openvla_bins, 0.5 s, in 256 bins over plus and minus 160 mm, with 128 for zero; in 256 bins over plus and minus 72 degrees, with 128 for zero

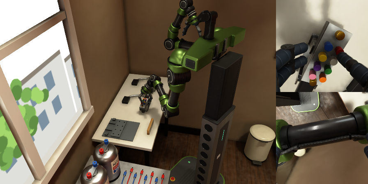R 406 -421 1793, 6 82 57, -71 -37 60, 126, tips 0 -75 146, 12 74 147, -12 74 147. L 64 80 2118, -4 82 57, -100 2 -9, 45, tips 0 32 146, 12 -30 146, -12 -30 147. Base. Camera 2261, -5 -82 -58

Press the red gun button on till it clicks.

129 128 127 128 128 128 255 128 128 128 128 128 128 128 128 128 129 127 126 128 128 128 90 128 127 127 128 128 128 128 128 128 128 128 128
